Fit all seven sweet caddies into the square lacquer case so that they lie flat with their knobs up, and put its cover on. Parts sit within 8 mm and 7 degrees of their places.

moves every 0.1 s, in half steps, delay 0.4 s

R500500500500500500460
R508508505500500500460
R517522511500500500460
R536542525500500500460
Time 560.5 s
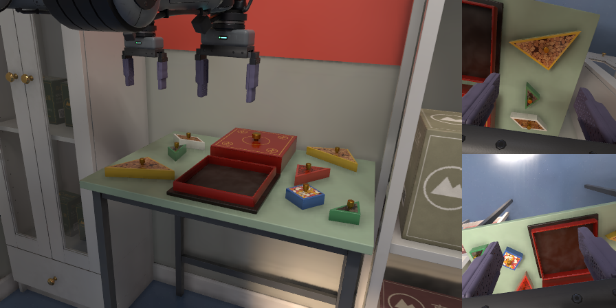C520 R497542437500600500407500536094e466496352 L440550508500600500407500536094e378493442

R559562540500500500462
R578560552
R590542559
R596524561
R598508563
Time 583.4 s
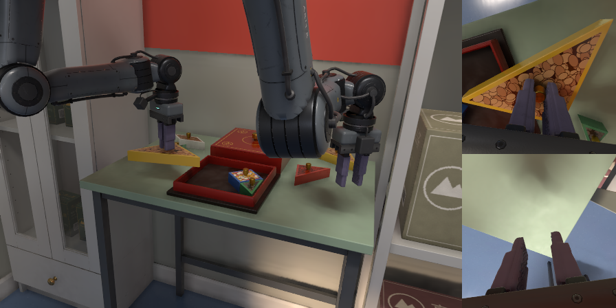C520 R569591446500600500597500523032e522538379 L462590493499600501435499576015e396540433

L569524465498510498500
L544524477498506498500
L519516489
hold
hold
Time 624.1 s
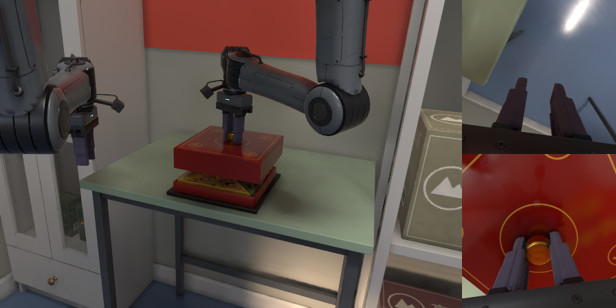C520 R501584496500600500431500572029e549541424 L410591466500600500500500400031e428539378

hold
R500502500500498500500
R500506502
R500516502
R500524500
R500524498
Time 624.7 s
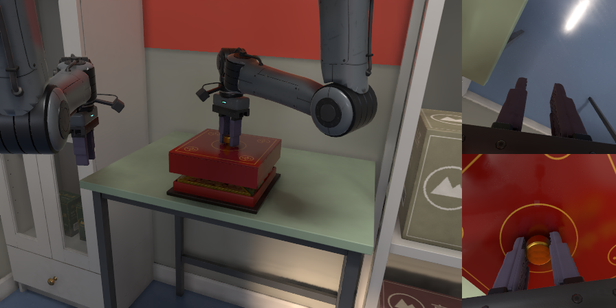C520 R500584492500600500431500572029e551540421 L410591466500600500500500400031e428539378

R502522500
R502518502
R500518500
R498518500
R500520500
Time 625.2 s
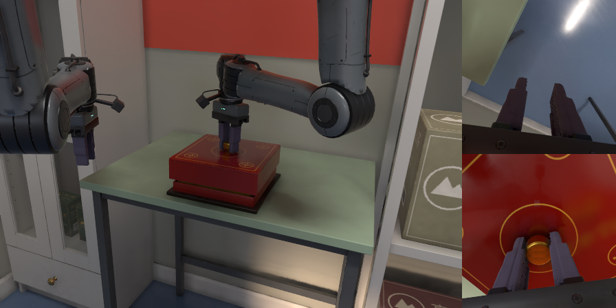C520 R500589492500600500430500571029e550540419 L410591466500600500500500400031e428539378

R500518500
R500516500
R500510500
R500506502
hold
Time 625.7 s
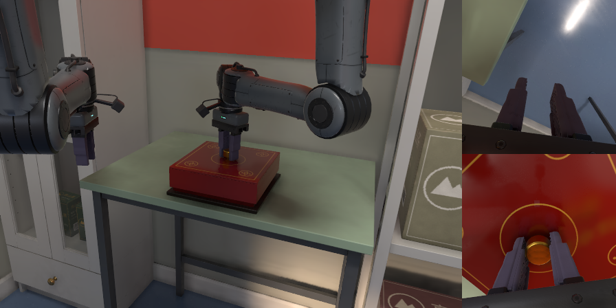C520 R500595492500600500430500571029e547541417 L410591466500600500500500400031e428539378

hold
R500498500
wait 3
R500500502500500500516
hold
hold
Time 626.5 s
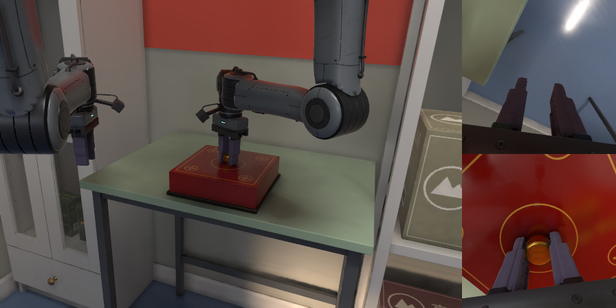C520 R500598492500600500430500572029e546541416 L410591466500600500500500400031e428539378

hold
R500500500
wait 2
R500490500
R502476500500500498500
R504454496
R507432490500500500525
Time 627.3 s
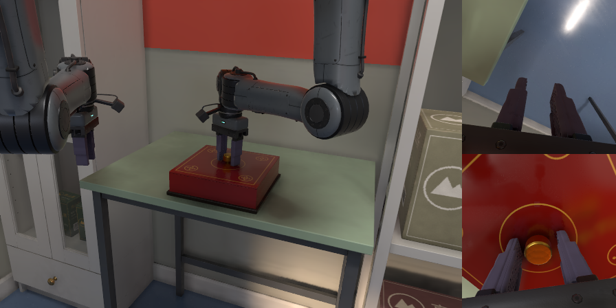C520 R500598492500600500430500572045e546541416 L410591466500600500500500400031e428539378

R516424473
R528426452500500500500
R539446435
R543468427
R535486438
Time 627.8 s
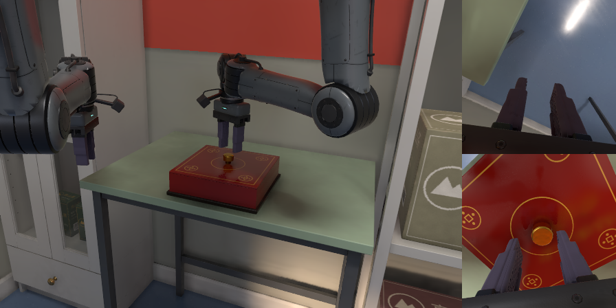C520 R501584489500600500430500572045e554539419 L410590466500600500500500400031e428539378

R521496459
R509500481
hold
hold
hold
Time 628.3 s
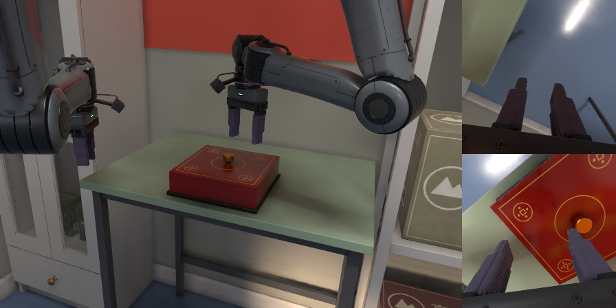C520 R510575474500600500430500572070e568535410 L411591466501600500500500400031e428539378

hold
hold
hold
hold
hold
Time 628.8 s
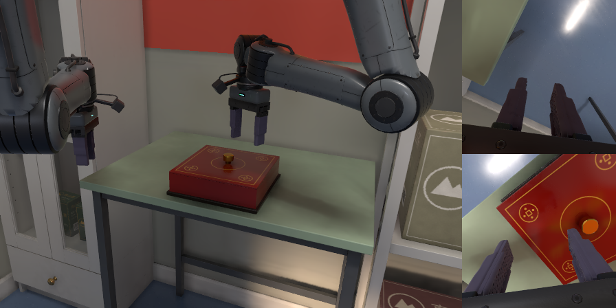C520 R511575473500600500430500572070e570533408 L410591466500600500500500400031e428539378

hold
hold
hold
hold
hold
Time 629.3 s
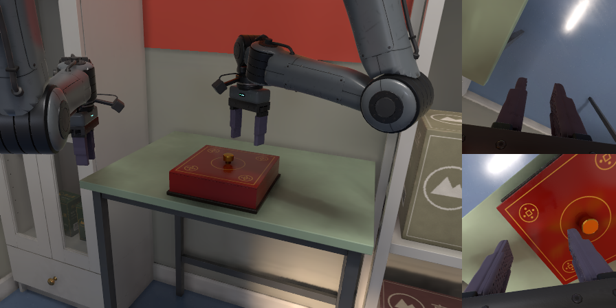C520 R511575473500600500430500572070e570533408 L410591466500600500500500400031e428539378

done
